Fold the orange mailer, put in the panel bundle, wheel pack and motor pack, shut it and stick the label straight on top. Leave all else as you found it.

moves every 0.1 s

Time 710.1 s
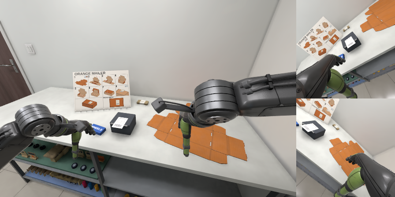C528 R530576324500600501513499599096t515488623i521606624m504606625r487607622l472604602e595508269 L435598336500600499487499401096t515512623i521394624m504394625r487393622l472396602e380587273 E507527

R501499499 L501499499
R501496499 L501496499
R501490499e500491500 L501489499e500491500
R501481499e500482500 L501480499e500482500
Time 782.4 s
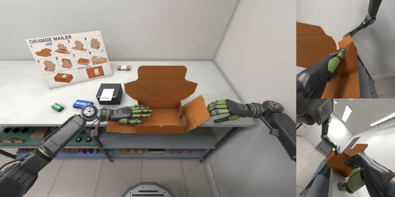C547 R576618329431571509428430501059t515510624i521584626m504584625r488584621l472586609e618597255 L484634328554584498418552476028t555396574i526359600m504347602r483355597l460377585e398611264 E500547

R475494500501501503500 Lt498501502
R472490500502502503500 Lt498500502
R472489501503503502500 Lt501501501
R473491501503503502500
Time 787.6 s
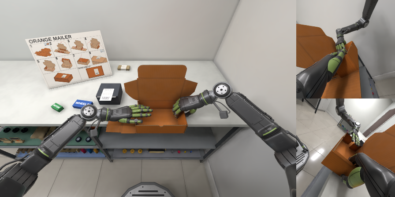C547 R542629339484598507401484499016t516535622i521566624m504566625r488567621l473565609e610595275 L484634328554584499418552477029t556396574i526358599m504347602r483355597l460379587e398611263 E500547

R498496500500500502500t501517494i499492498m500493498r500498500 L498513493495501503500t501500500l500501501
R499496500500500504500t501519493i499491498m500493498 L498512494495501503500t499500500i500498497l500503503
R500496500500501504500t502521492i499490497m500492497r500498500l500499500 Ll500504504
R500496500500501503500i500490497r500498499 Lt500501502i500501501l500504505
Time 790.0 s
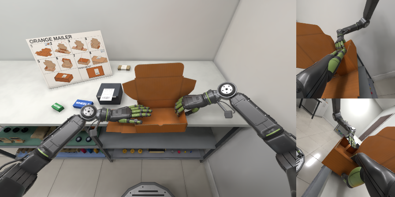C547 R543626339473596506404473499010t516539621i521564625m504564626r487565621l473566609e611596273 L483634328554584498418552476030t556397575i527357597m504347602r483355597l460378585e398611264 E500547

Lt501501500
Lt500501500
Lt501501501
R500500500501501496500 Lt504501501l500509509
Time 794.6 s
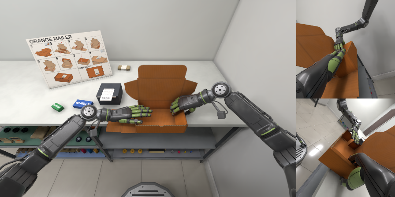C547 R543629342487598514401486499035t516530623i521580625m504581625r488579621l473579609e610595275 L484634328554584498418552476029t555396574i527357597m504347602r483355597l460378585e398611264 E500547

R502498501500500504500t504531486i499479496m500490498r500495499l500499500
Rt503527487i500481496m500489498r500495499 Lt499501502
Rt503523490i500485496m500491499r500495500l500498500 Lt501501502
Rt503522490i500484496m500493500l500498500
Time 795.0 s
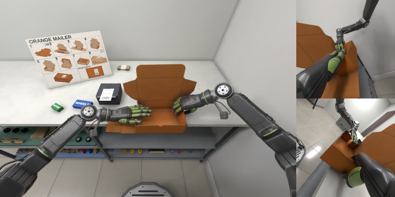C547 R544629342483598514401483500010t517543619i521568624m504569623r488572621l473578609e610595274 L483634328554584497418552476029t555396574i527357597m504347602r483355597l460376584e397611264 E500547

Rt503524488i499483495m500493499r500496500l500498500 Lt500501501l501510510
R494498499500500501500t503525487i499483495m500493498r500496499l500498500 Lt499501501
Rt503526487i499483495m500493498r500496499l500498500 Lt499501501
Rt503526486l500498500 Lt499500502
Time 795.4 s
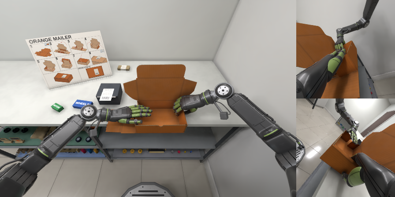C547 R544629342483598514401483500008t516543620i521566624m504567624r487569621l473576609e610595274 L483634328554584498418552476030t555396574i527357597m504347602r483355597l460377585e397611264 E500547

R494498500l500498500 Lt501501502
Rl500498500 Lt499500501
Rl500498500 Lt500501501
Rl500498500 Lt500501501l500508509
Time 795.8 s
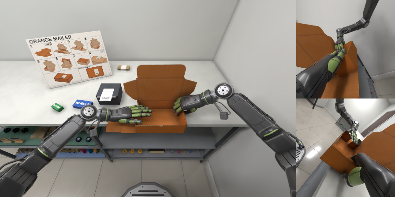C547 R544629342483598514401483500008t516543621i520566625m504567624r487568620l473573609e610595274 L483634328554584498418552476029t555396574i527357597m504347602r483355597l460377585e397611264 E500547

R495498499505500500500i500484494l500498500 Lt500501501
R497499498512501499500 Lt501501501l500509509
R498499497517502498500m500493497l500498500e514497480 Ll500511511
R499499496518502498500t503525486r500497500
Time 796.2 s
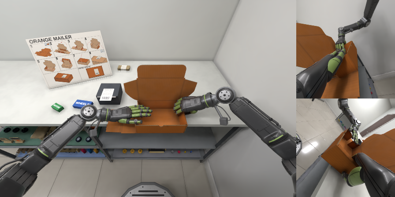C547 R544629342486595529401485499007t516544620i521566625m504567624r487568621l473571609e613595269 L483634328554584498418552476030t555396574i527357597m504347602r483355597l460377585e397611264 E500547

R499500497519502498500t503526486i499482494m501491496l500498500 Lt501501501l500509509
R499501497519503497500m501490496l500498500 Lt500501501
R499501497518503496500r501496499
R498503498517502496500
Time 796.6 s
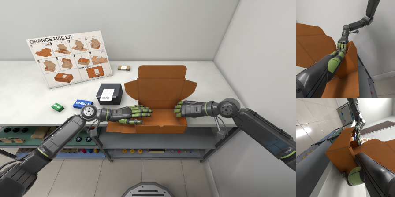C547 R544629342491584554400490499006t516545620i521566624m505567624r487568621l473569609e618595260 L483634328554584498418552476029t554396574i527357597m504347602r483355597l460377585e398611264 E500547

R499505498516501496500t503526486i499481494m500490496r500495499l500498500 Lt500501502
R499508498515501497500
R500510499511500497500t503528484i499483494l500498500
Rt504530483i499483494m500493498r501496499l500498500 Lt499500501l499510510
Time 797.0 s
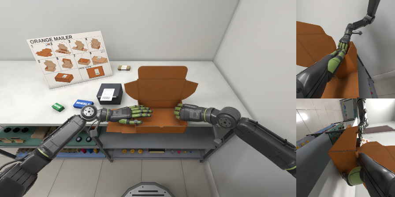C547 R544629342496573568400494500006t516543622i521564624m504565624r487565621l473567609e620595256 L484634328554584498418552477030t554397575i527357597m504347602r483355597l461376584e398611265 E500547

R501511501504499499500 Lt499500500
Rl500498500 Lt499499500l499511511
hold
Lt498499500l499512511
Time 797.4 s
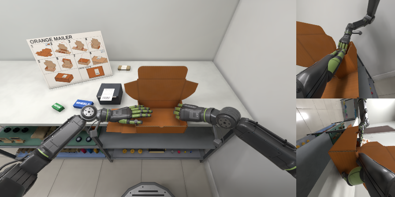C547 R544629342496573568400495500006t516543622i521563624m504564624r488565621l473565609e620595256 L484634328554584499418552477030t554396575i527357597m504347602r483355597l461376584e398611264 E500547

R501511501504499500500 Lt497499499
hold
hold
R502514499510500500500 Ll498511510
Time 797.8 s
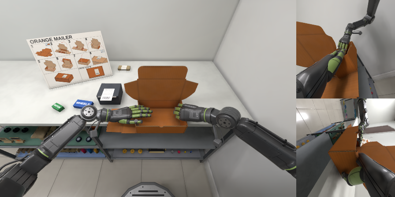C547 R544629342496573568400495500006t516543622i521563624m504564624r488565621l473565609e620596256 L484634328554584499418552477028t552395574i527357597m504347602r483355597l461377585e398611264 E500547

R503516497515500500500
R503517498512500499500 Lt501500500l498510510
Lt503500500l497510511
Lt503501500l496511511
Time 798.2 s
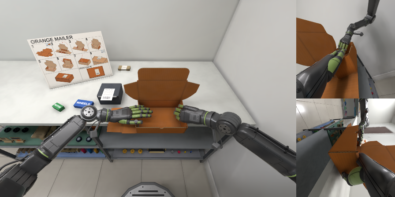C547 R544628342497566575400494501006t516543622i520563624m504564624r488565621l473565609e620597253 L484634328554584499418553479029t552395574i527357597m504347602r483355597l462375582e398611265 E500547

Lt502501500l495513513
Ll495515514
R503518500505498499500t503523488i500488496m500495498r500497499 Lt501500500l495515514
R503513501500498499500t501508497i500496499m500498500r500499500l500499500 Ll495515514
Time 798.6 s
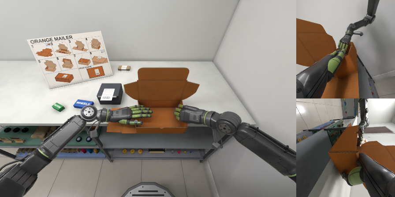C547 R544628342497567574400494501006t516543622i520563624m504564624r488565621l473565609e620596253 L484634328554584500418553479029t555396574i527357597m504347602r483355597l462375583e398611265 E500547

R503507502495498499500t500499500i500501500m500501500r500501500l500501500 Ll494514513
R502503501492497499500t500497500i500503500m500503500r500503500l500504500 Ll495515513
R501498499490497498500t500496500i500503500m500504500r500505500 Ll497514513
R501494497487498498500t499476501i500516500m500513500r500516500l500514500
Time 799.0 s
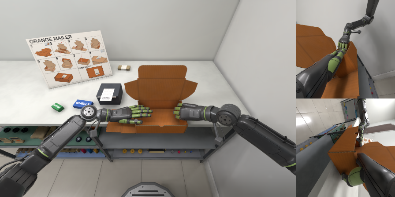C547 R544628341497577564400496500013t516540622i521568625m504568625r488568621l473568610e619594258 L484634327554584499418552478029t555395573i527357597m504347602r483355597l457379586e398611264 E500547

R500491496484499498500t499471502i500523499m500523499l500518500 Lt501501502l499512511
R499489496483499499500i500523498m500517499r500511500 Ll499512511
R500488495482499500500i500508500m500506500 Lt501501501
R502488494482500500500t500496500i500498501m500496501 Lt501501501l500512510
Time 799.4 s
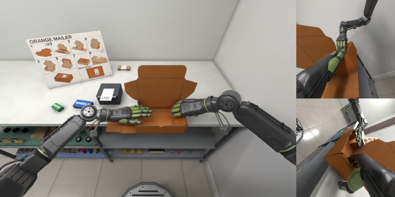C547 R545624338498592540400498499065t515511624i521593624m504589625r488584622l473587610e617592267 L484634328554584499418552478029t556396574i527357597m504347602r483355597l456378586e398611264 E500547

R502488494482500500500i500493501 Lt500501501l501513511
R503489494481499500500i500493500m500496500 Ll501511510
R503492495483499500500i500495500 Lt499501501l501510509
R501496497490500500500 Ll501509509
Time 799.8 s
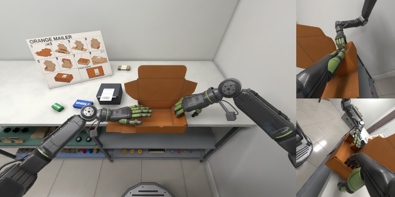C547 R546620334498599514400498499060t515510624i521585625m504584625r488584622l473587609e614590273 L484634328554584498418552477030t556396574i527357597m504347602r483355597l457380587e398611264 E500547

Lt499500501l502509509
R500499500499500499500i500498500 Lt498500502l502509509
Ll502509509
R500500501500500500500 Lt499500502l502509509
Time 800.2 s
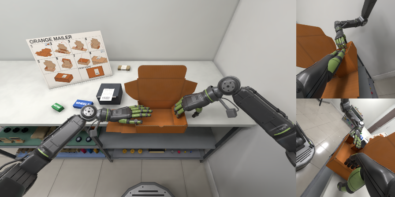C547 R546620333499599510400499499059t515510624i521584625m504584625r488584622l473587609e614589275 L484634328554584498418552477029t554396574i527357597m504347602r483355597l459378586e398611264 E500547

hold
Lt501501501
Ri501499500 Lt501501501l501509509
R499503503502500501500t500505500i500499500m500495500r500495500l500496500
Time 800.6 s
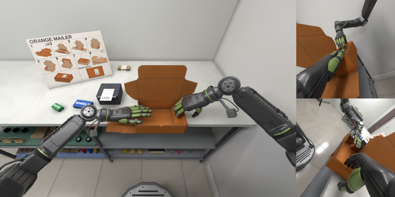C547 R546620333498599510400498499059t515510624i521584625m504584625r488584622l473587609e614590274 L484634328554584498418552477029t555396575i527357597m504347602r483355597l460378586e398611264 E500547

R497507507506500501500 Ll501509508
R495509509509500502500t500505500m500501500r500495500l500497500 Lt501501500
R494509509511501502500t500504500m500502500r500495500l499497500
R495510508511501502500t500504500r500495500l499497500 Ll500508508
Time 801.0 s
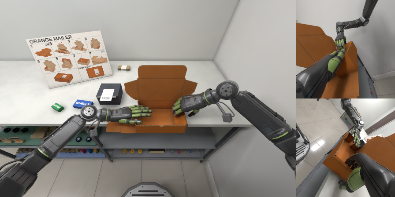C547 R544623337496598520400496499053t515515624i521584625m504582625r488579622l473582610e614592272 L484634328554584498418552476029t555396574i527357597m504347602r483355597l461378586e398611264 E500547

R496510508511501502500t500504500r500495500l500497500 Lt500501501
R498509509512501503500t500504500r499500500l500497500 Lt503501501
R499508509512501504500t500503500l500497500 Lt503502502
R500506509511501505500t500503500r500501500l500497500 Lt502501502l499509509
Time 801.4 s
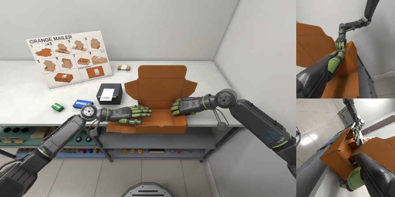C547 R543626341492593537400492499049t515520624i521584625m504583625r487576622l472578610e615595267 L484634328554584497418552476030t557396574i527357597m504347602r483355597l461377585e398611264 E500547

R501505508510501506500t500503500l500497500 Lt499501502
R501504507509502506500t500503500l500496500
R502502507508502507500t500503500
R502501506508502507500t500503499i500497500m500498500r500501500l500505500 Lt498500502l500509509
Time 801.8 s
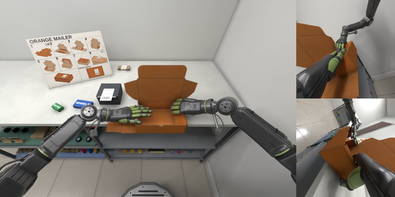C547 R542628345485585550401483500045t515523624i521584625m504583625r488577622l472574610e615598262 L484634328554584497418552476030t557397574i527357597m504347602r483355597l460377585e398611264 E500547

R503501504508502507500t501515496i500490499m500495499r500499500
R502500502507502507500t503528490i500482498m500491498r500497499 Lt500501501
R502500501505502507500t504533486i499479497m500490498r500496499 Lt500501501
R502499501504501507500t503522489r499500500
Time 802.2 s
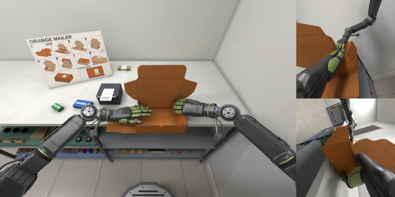C547 R544628346477576561404471500015t516541619i521569624m504574624r488575621l474580609e616600256 L483634328554584497418552476029t554396574i527357597m504347602r483355597l460377585e398611264 E500547

R500498500502501509500t503523489i500487497m500490499r500495500l498490500 Lt500501501
R499497500502501507500t502521491r500496500l498489500 Lt499500501
R500497500502500504500t502516494i500493499m500495500 Lt501501501
R500497500t503521490i499493498m500496499r500496499l499497500
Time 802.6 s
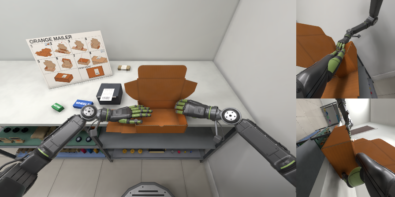C547 R544628346473573563406465501011t516541620i521566624m504569624r487572621l474575609e615602253 L484634328554584497418552476029t554396574i527357597m504347602r483355597l460377585e398611264 E500547

Rt503525487i499491497m500495498l499496500 Lt500501502
Rt503527486i499489497m500494498l499497500 Lt502501502
R499497500498498501500t504529485i500488497m500492498
R499497500492495499500
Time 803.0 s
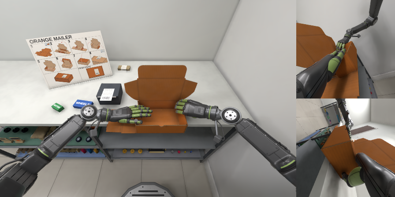C547 R544628346473574561406466500009t516542621i521565624m504568624r487572621l474575609e616601254 L484634328554584497418552476030t556396574i527357597m504347602r483355597l460377585e398611264 E500547

R498498500488493497500t504527486 Lt501501501
R497499499486494496500t503523488i499491497m500494498 Lt500501501
R496499497484495495500t503518491i499493498m500495498l498497500
R496500495483495494500t503514494i500496499m501497499r500499500l497498500
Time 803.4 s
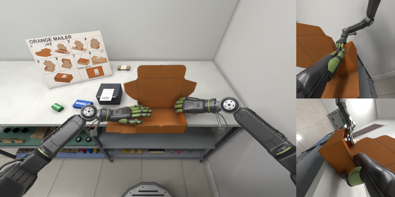C547 R544628346475586544404473499008t515543621i520565624m504567624r487570621l476573609e614598263 L483634328554584497418552476029t555396574i527357597m504347602r483355597l460377585e397611264 E500547

R496500494482495493500t503511495i500497499m501498499r500500501l496498500 Lt500501502
R495500495481496493500t504510496i500498499m500499499r500499500 Lt499501502l500508509
R495501496484497494500t505512496i500496500m500497500l496499500 Lt500501502
Rt507514495i500496499m500497500
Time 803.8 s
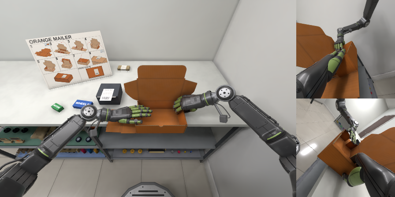C547 R544628344482595524402481499010t513541622i520566624m504567624r487569621l475570609e611595273 L483634328554584497418552476029t554396574i527357597m504347602r483355597l460376584e397611264 E500547

Rt507516494i500495499r500499500 Ll501508509
Rt507513495i500496499l495500501 Lt501501501
Rt508510497i500498500m500499500 Lt501501501l501509510
R497503498t509520491i500493498m500496498r500499500l495499500 Ll500510510
Rt510532482i500486495m500492497r500497500l495497500 Lt501501501
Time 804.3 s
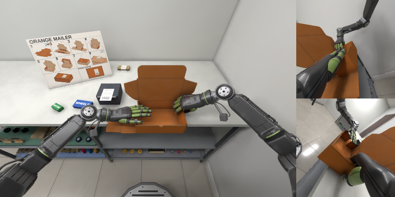C547 R543628344483596521402483499009t513541622i520565625m504566624r487568621l474570609e611595273 L483634328554584498418552476029t555396575i527357597m504347602r483355597l460376584e397611264 E500547

R498503498t510535479i500485495r500497500
R499503498m500493497r501497500 Ll500510510
R499502498500501501500t511533480r501496499l495496500 Lt501501501
R499502497506502502500
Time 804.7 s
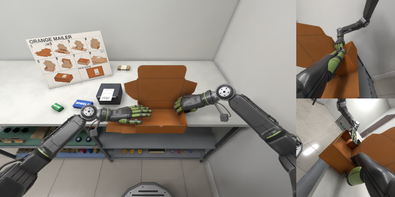C547 R544628343483596522402483498004t513544621i521563624m503564623r488565621l474569609e612595272 L483634328554584497418552476029t555396574i527357597m504347602r483355597l460377585e397611264 E500547

R499502496511503503500l494496500 Lt501501501
R499502496513503503500i499486495m501492497r500496499l495497500
R499501496514504503500l498496500
R499502496515505504500t511530481
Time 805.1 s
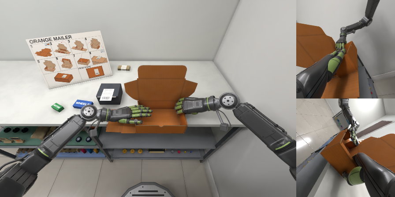C547 R545628343481589541402480498003t514545621i521563624m504564624r488566621l470569610e615596264 L483634328554584498418552477030t555396574i527357597m504347602r483355597l460377585e398611264 E500547

R499502496515505506500i500487496r500494498l502494499
R499502497515504507500e507504475 Ll499510509
R499501498512504506500
R500501498
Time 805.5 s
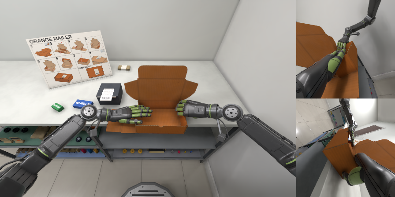C547 R544628343477579556404474499004t515544621i522562624m504564624r488567622l471571610e618597256 L484634328554584498418552477030t555396574i527357597m504347602r483355597l461377585e398611264 E500547

R500502499i499489496l503493499 Ll499510510
R500502499503500503500
hold
Rl502495499
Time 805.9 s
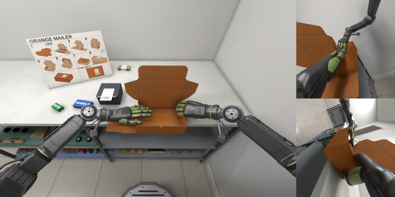C547 R545628343478578558404473499004t516544621i522562624m504565624r488567622l472572610e619597255 L484634327554584498418552477030t556396575i527357597m504347602r483355597l460377585e398611264 E500547

hold
R500503498502500503500t509525486i498493498m500493497r500493498l502496499
R500505495500501504500t508521489i499495499m500494497r500494498l502497499 Ll498510510
R500507494499501505500t508518491i499497499m500495497 Lt501501500
R500509495500500505500t508516493i500498500m499495498r500494498l502497500
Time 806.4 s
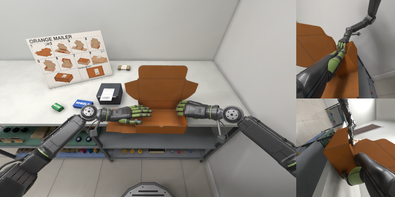C547 R545628343477579557404471502005t515544621i521563624m504565624r487569622l473574609e619597254 L484634327554584498418552477029t555396574i527357597m504347602r483355597l460377585e398611264 E500547

R500512495501499505500t509514494i500498500m499496498l502497500 Lt500501501
R500514495t509514494i500499500r500494498l502498500
R500516495501499503500t502511495i500494498m501497499r500496499l499500500
Rt502511496l499500500 Lt501500501
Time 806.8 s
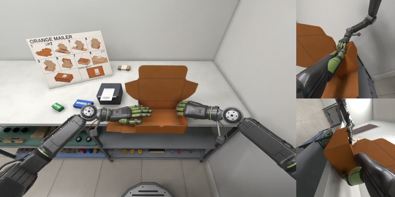C547 R545629343475578558405468503007t514543622i521564624m504566624r487569622l473575609e619598254 L484634328554584498418552477029t553396574i527357597m504347602r483355597l459377585e398611264 E500547

Lt500500501
Rt504510496i500496499 Lt498500501l500510510
Lt500501501
hold
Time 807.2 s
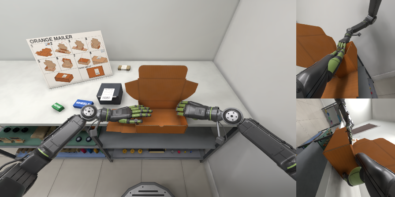C547 R545629343475578557406467503006t512543621i521563624m504565624r487569622l472576609e619598254 L484634328554584498418552477028t552395574i527357597m504347602r483355597l459377585e398611264 E500547

Rt502505499i500498500m500499500r500498499l500499500
R501515497t500500501i500501500m500501500r500500501l500500501
R501515498t500498500i500502500m500502500r500502500l500502500
Rt501497500i500504500m500504500r500504500l500505500 Lt500501501l501510510
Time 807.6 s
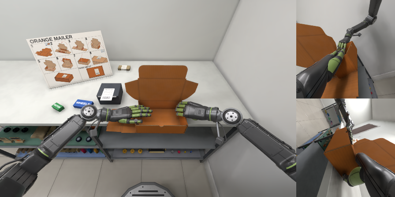C547 R544630343474578557406466503012t511539622i521566624m504568625r487571623l472577610e618599254 L484634328554584498418552477029t553395574i527357597m504347602r483355597l459377585e398611264 E500547

R501508499500497499500t502485501i500511501m500510500r501506499l500510499
R501500499499497496500t504469501i500523501m500519500r501513499l500515498 Lt500501501
R500492498496496493500t503473501i500524500m500517500r500513499l501509499
R499487495492495491500t502485501i501519499m500509500r500508499l501499501
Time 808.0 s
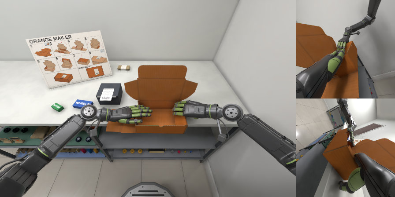C547 R544628341478583551403474501063t514511624i521591625m504587625r487585622l472592608e618596256 L483634328554584498418552477029t552395574i527357597m504347602r483355597l460377585e397611264 E500547

R499485493488496490500i500502500r500502500
R500486492487497489500i500491501m500499501r500499500 Lt501501502l500511509
R501487492486498489500i500490501m500498500l500499500
R502489491485498490500i500494500m500497500 Lt500501502
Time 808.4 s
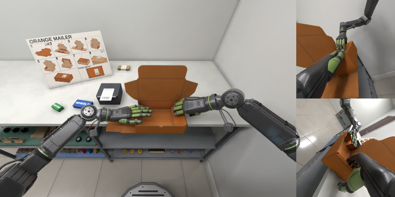C547 R545622337491594532401490501062t515509625i521586625m504586625r487585622l473587610e618591265 L484634328554584498418552477029t553396574i527357597m504347602r483355597l460380587e398611264 E500547

R502490492484498492500i500496500 Lt498500501l500508508
R502492493482499494500 Ll500507507
R502495494486499496500i500497500
R501498497493500498500 Ll500508508
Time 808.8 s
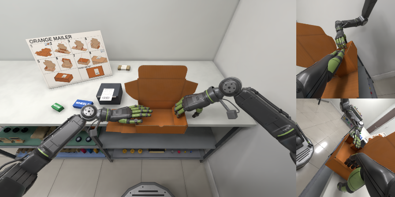C547 R546620333498599512400498500060t515509625i521585625m504585625r487585622l473587609e615588273 L484634327554584497418552476028t551395574i527357597m504347602r483355597l461379586e398611264 E500547

R500499499
hold
Ri501497500
R498502499499499500500t500504500i500499500m500495500r500495500l500496500 Ll500509509
R496506497497500501500i501500500
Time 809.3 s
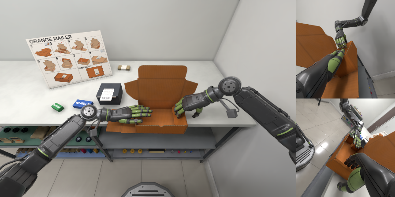C547 R546620333498599510400498501060t515510625i521584625m504584625r487585622l473587610e615588274 L484634328554584497418552476028t551395574i527357597m504347602r483355597l461378585e398611264 E500547

R494510495496500502500t500504500i500501500m500499500r500495500l500497500
R494511494496500503500t500504500m500502500r500495500l500497500
R495510494496500503500t500504500r500495500l500497500
R497509495495500502500t500504500r501500500l500497500 Ll499510509
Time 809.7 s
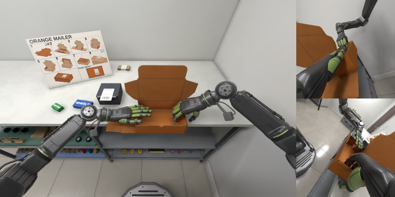C547 R543624330494600504400494501053t515515625i521585625m504583625r487578622l473581610e614591273 L484634328554584497418552477028t551395574i527357597m504347602r483355597l461378586e398611264 E500547

R498509496495499502500t500504500r500501500l500497500
R498509496495499502500t500504500l500497500 Ll499510510
R499507497496500502500t500504500l500497500
R500505498497500502500t500504500l500497500 Ll499509509
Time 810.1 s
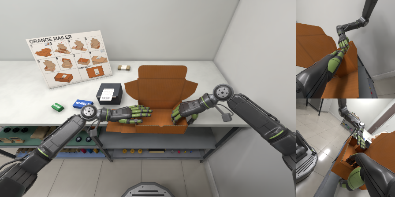C547 R542628328491600497400491500049t515520625i521585625m504583625r487580622l473577610e613593273 L484634328554584498418552477028t551395574i527357597m504347602r483355597l460378586e398611264 E500547

R501503499498500502500t500504500l500496500 Ll500508509
R501502499499500502500t500504500
R502501500500500502500t500504500l500501500
R502501500500500502500t500504500 Ll500512512
